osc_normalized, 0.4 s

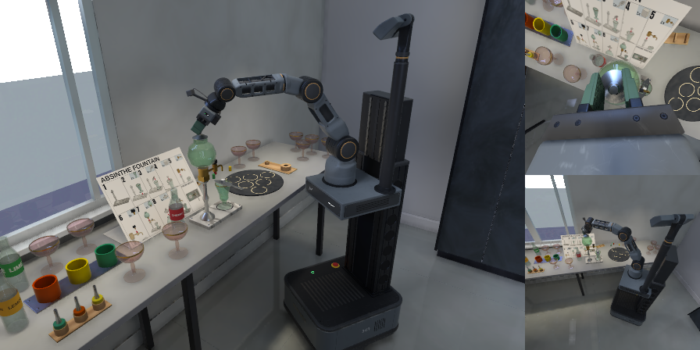R 672 -99 416, 54 -29 -79, -47 -88 0, 30. Base. Camera 974 1255 811, -36 -84 -40, -92 40 -2

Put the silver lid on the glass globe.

[-0.021, 0.009, 0.031, 0.000, 0.000, 0.000, 0.18, 0.000, 0.000, 0.000]
